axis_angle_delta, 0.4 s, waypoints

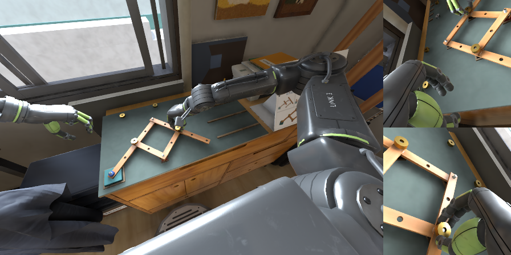R 450 -101 58, 0 0 -100, 81 59 0, 17, tips 15 30 124, 24 61 125, 6 63 125, -10 42 56, -22 42 51. L 488 244 133, 0 0 -100, -34 94 0, 36, tips 14 -22 124, 23 -73 126, 6 -72 125, -10 -40 66, -21 -39 60. Base. Head -21 51. Camera 93 -27 500, 58 -23 -78, -36 -93 0

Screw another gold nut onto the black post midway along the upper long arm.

right position: 0.0 0.0 0.0; rotation: 0.00 0.00 -1.00 31.6; gripper: 0.4; thumb: 0.3 2.0 -0.6; index: -0.2 -0.8 -0.3; middle: 0.0 -1.0 -0.4; ring: 0.0 0.0 0.0; little: 0.1 -0.1 0.0
left position: 0.0 0.0 0.0; thumb: 0.0 0.0 0.0; index: 0.0 0.0 0.0; middle: 0.0 0.0 0.0; ring: 0.0 0.0 0.0; little: 0.0 0.0 0.0
base: 0.0 0.0 0.0
head: 0.1 0.0
